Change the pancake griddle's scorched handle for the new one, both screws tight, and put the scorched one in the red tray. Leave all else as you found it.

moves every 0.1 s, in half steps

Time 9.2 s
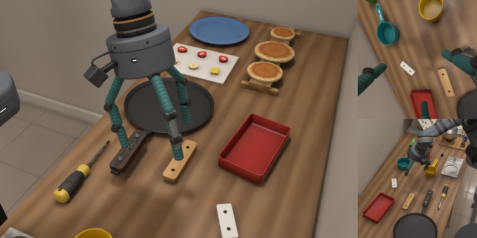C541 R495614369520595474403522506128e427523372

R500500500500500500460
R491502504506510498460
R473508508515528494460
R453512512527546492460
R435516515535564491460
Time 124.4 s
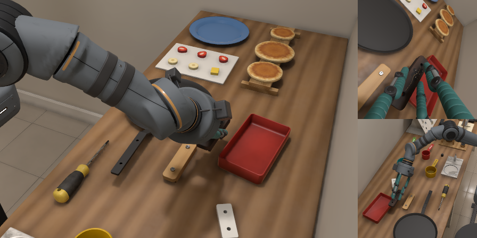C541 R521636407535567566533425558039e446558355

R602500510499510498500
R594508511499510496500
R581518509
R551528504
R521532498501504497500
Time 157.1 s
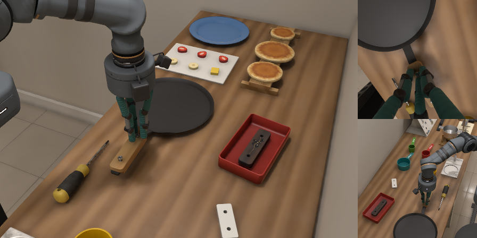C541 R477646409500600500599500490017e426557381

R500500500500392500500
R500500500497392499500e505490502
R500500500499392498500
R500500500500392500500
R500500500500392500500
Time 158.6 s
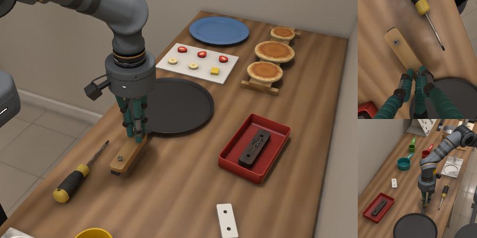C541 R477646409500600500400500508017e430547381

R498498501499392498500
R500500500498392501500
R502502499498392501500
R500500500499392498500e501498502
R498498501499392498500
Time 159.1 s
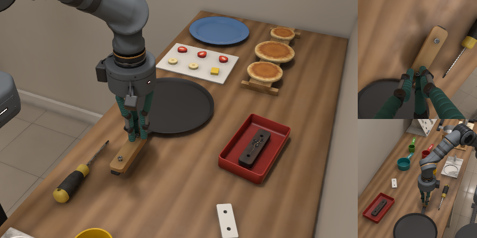C541 R477646409500600500433500426017e431545381

R497498499499392498500
R502502499498398501500
R503500501498436501500
hold
R497500499
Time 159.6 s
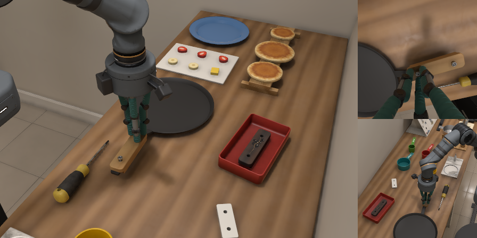C541 R477645409500600500506500400017e432543382

hold
R500500500500500500490
hold
R500500500
hold
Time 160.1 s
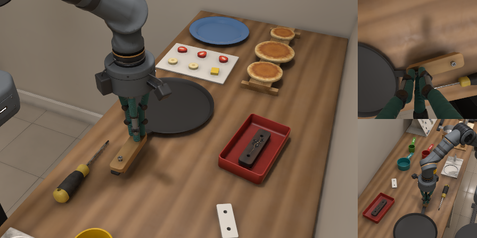C541 R477645409500600500506500400011e432543382

hold
R500500500500500500496
R500500500500508500500
R500500500500546500500
R500500500500586500500e496512500
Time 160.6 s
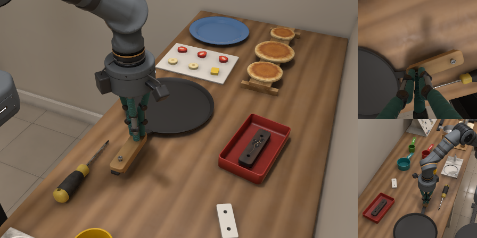C541 R477645409500600500492500400009e432543382

R500500500502604499500
R500500500502608499500
R500500500503608501500
R500500500503608501500
R500500500501608502500e495514498
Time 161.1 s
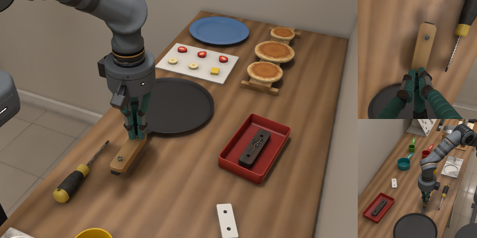C541 R477645409500600500412500453009e431545381

R500500500501608502497
R500500500502608499500
R500500500502608499500
R500500500500608500500
R500500500501608502500e496514500
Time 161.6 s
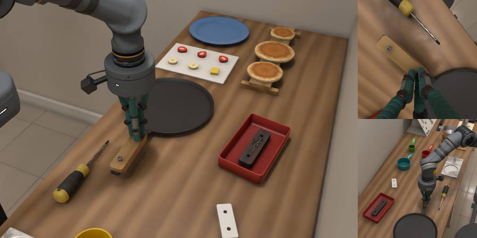C541 R477645409500600500414500551009e430548381

R500500500503608501500
R500500500502608499500
R500500500500608500500
R500500500500608500500e494514500
R500500500502608499500
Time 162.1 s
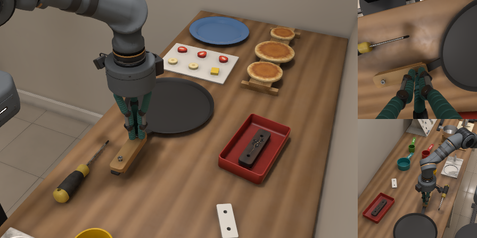C541 R477645409500600499498501600009e429551381

R500500500502608499500
R500500500502608499504
R500500500500608500500e493518503
R500500500501608502500
R500500500502608499500
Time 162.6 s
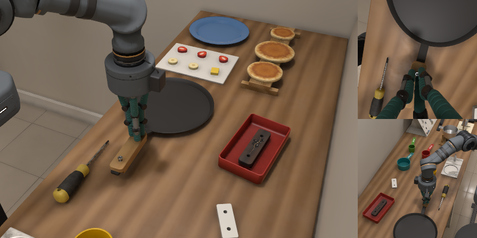C541 R477645409500600499584501554009e427555381

R500500500502608499500
R500500500500608500500
R499500498501608502500e496520500
R499500498502608499500
R499500498502608499500
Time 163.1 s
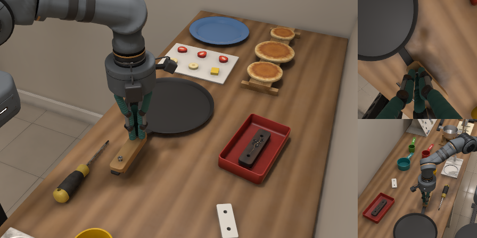C541 R477646409500600500594500466009e426559381

R500500500500608500500
R500500500501608502500
R500500500501600502500e496522501
R499500498500562500500
R499500498500522500500
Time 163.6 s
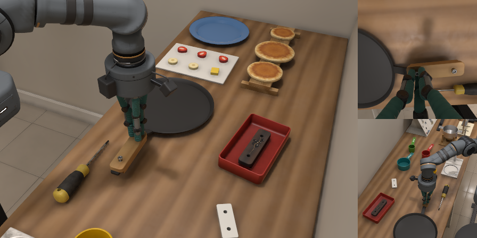C541 R477646409500600500524500403009e425564382

hold
hold
R500500500500500500510
R500500500500500500507
hold
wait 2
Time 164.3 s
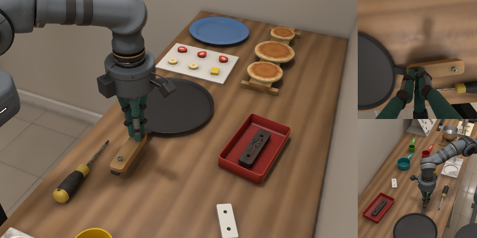C541 R477646409500600500523500403009e425564382

hold
hold
hold
R500500500500476500500
R500500500500432500500
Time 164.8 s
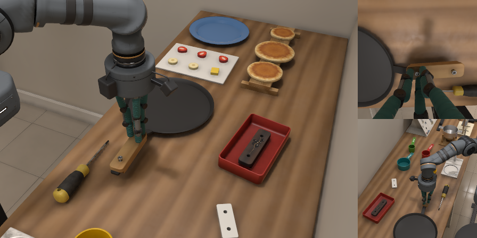C541 R477646409500600500536500407016e425563382

R500500500499402498500
R500500500499394498500
R500498500499392498500
R500500500498392501500
R500500500498392501500e506488500
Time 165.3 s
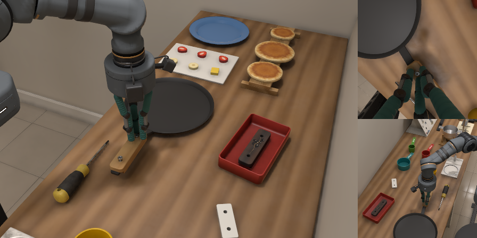C541 R477646409500600500598500481016e426558381

R500500500500392500500
R500500500500392500500
R500500500499392498500
R500500500499392498500e503492501
R500500500500392500500
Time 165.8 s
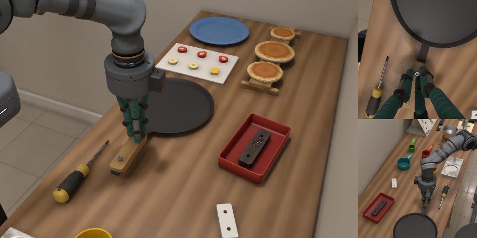C541 R477646409500600500568500573016e427554381

R500498500500392500500
R500500500498392501500
R500500500497392499500
R500500500500392500500
R500500500500392500500e504492499
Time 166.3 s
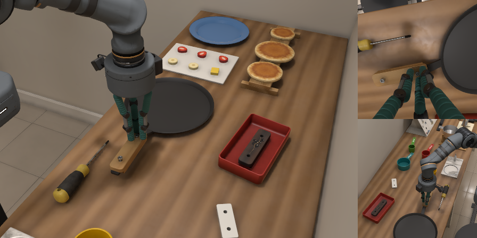C541 R477646409500600500483500599016e429550381

R500500500500392500500
R500500500499392498500
R500500500497392499500
R500500500498392501500e504492500
R500498500498392501500
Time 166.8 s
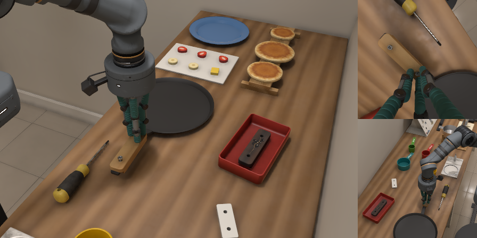C541 R477645409500600500404500527016e430548381

R500500500498392501500
R500500500500392500500
R500500500500392500500e502494499
R500500500499392498500
R500500500499394498500
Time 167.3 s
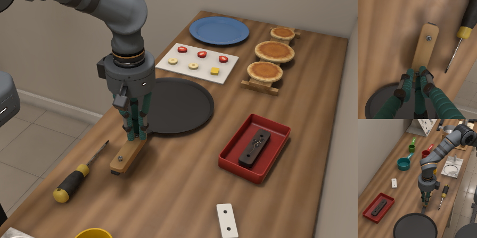C541 R477645409500600500426501432016e431545381

R501500502497392499500
R502500499497392499500
R500500500498392501500e503498501
R498500501500416500500
R500500500500460500500
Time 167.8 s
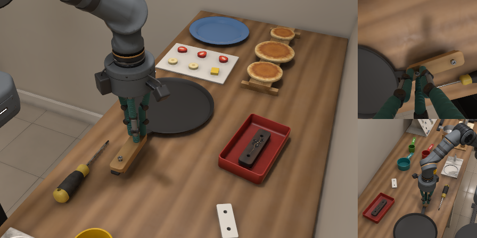C541 R477645409500600500505500400016e432544381

hold
R500500500
hold
R500500500500500500500
R500500500500500500491
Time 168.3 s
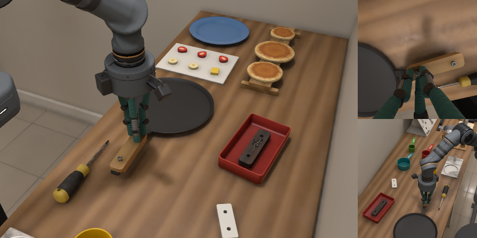C541 R477645409500600500506500400016e432543381

hold
hold
hold
hold
R500500500500500500497
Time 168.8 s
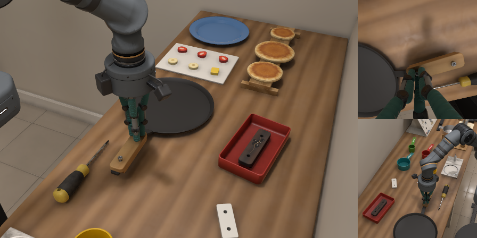C541 R477645409500600500506500400009e432543381

R500500500500508500497
R500500500500544500497
R500500500500586500497
R500500500500606500497
R500500500501608502500e495512498
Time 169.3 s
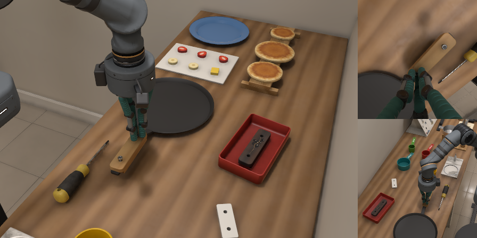C541 R477645409500600499445500416009e432544382

R500500500503608501500
R500500500502608499500
R500500500500608500500
R500500500501608502500
R500500500503608501500e494512496
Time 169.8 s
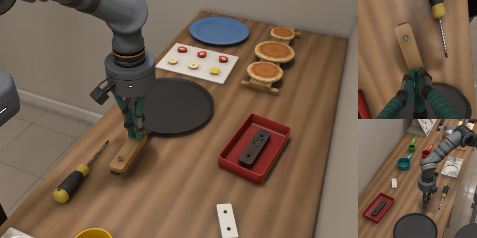C541 R477646409500600499400500503009e431546381

R500500500502608499500
R500500500502608499500
R500500500503608501500
R500500500501608502500e493516498
R500500500500608500500
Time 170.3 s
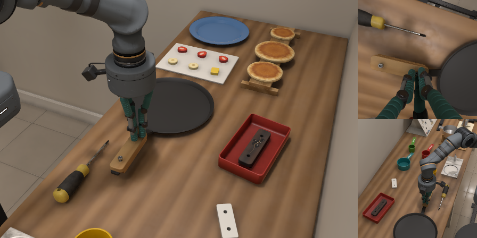C541 R477646409500600499450500587009e429550381

R500498500502608499500
R500498500502608499500
R500498500502610499500
R500498500500608500500e492518501
R500498500500608500500
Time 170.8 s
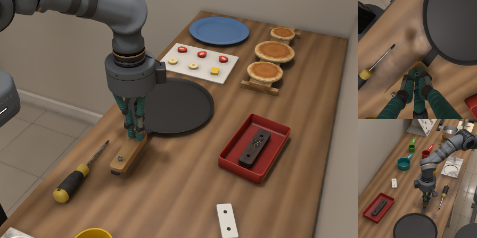C541 R477646409500600499548501588009e428553381

R500498500502608499500
R500498500502608499500
R500498500502608499500
R500498500500608500500
R500498500500608500500e492518501
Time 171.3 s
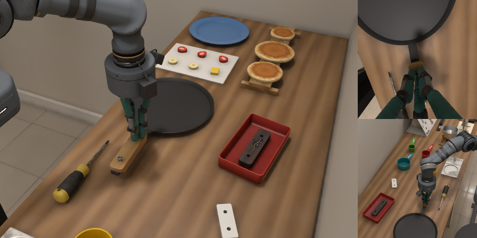C541 R477646409500600500599500516009e427556381

R500498500502608499500
R500498500502608499500
R500498500501608502500
R500498500501608502500
R499498498500610500500e492518501
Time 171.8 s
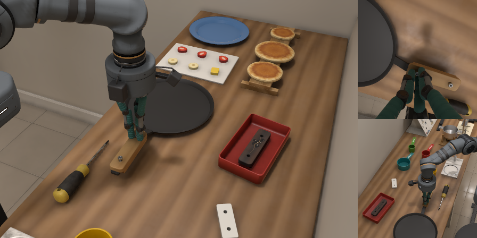C541 R477646409500600500557500418009e426561381

R499498498500602500500
R499498498500562500500
R500498500500522500500
hold
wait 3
R499498498
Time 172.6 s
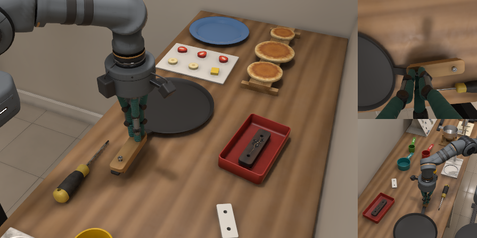C541 R477646409500600500522500402009e425563382

hold
hold
R499496498500500500510
R499496498500500500507
hold
hold
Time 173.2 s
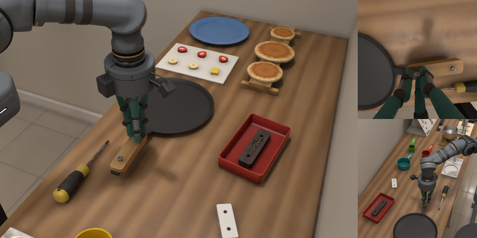C541 R477645409500600500522500402016e425563381

R501502502500476500500
R501502502500436500500
R500500500500408500500
R500500500499398498500
R500500500499396498500e502486499
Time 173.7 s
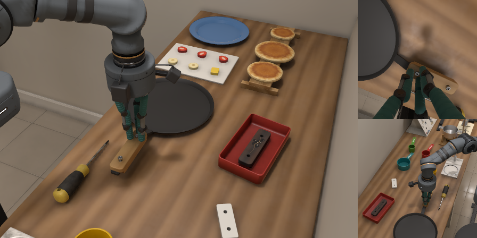C541 R477646409500600500580500440016e425560381

R500498500499396498500
R500500500500420500500
R500500500498462501500
hold
R498500501500500500500
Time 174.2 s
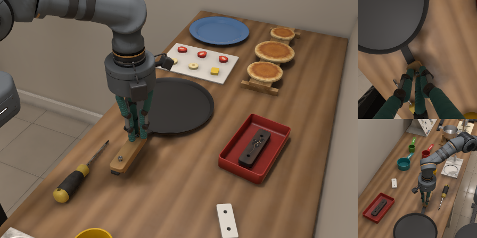C541 R477645409500600500598500482016e426557381

hold
R500500500
hold
hold
R500502500
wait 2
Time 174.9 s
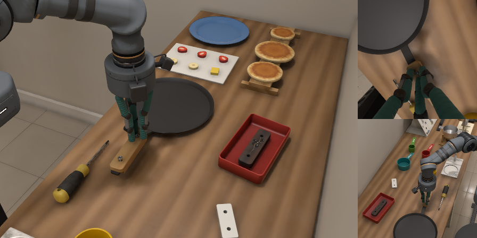C541 R477646409500600500598500481016e426558381

hold
R500500500500500500491
hold
hold
hold
hold
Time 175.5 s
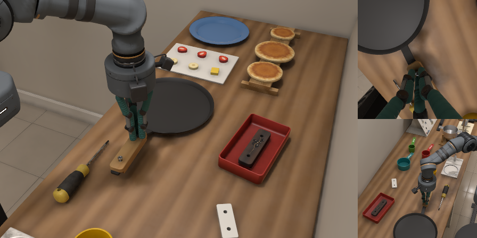C541 R477646409500600500598500481010e426558381

hold
R502498499500518500497
R502498499500552500497e496514501
R502498499500576500500
R499498498500584500500
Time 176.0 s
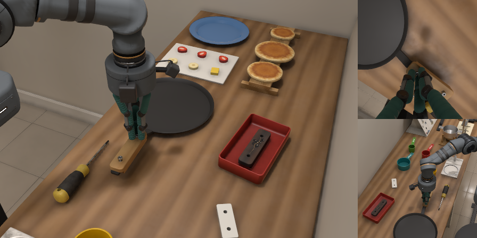C541 R477646409500600500582500443009e426560381

R501498497500586500504
R499498498500586500500
R499498498500566500500
R500498500500532500500
hold
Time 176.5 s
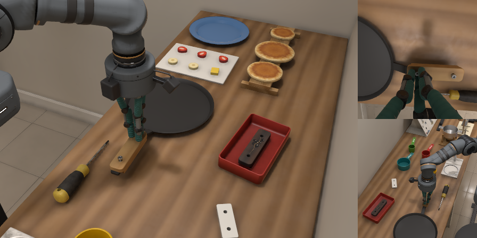C541 R477646409500600500541500409009e425562382

hold
hold
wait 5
R500498500499500498510
hold
hold
